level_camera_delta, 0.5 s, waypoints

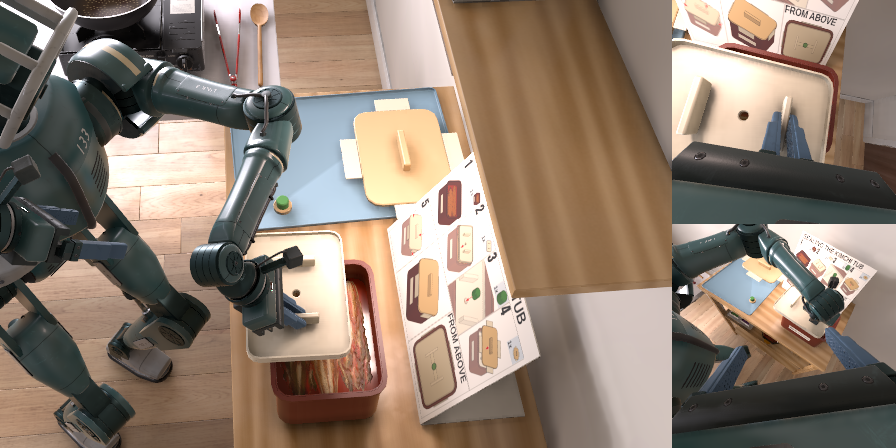R -296 893 587, 63 67 39, 71 -30 -63, 110. L -17 1133 590, 55 83 4, 8 0 -100, 10. Base. Camera 1340, 3 82 56, 100 -4 0

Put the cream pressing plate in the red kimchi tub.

R500500500 L526503485500500500490 B500500500
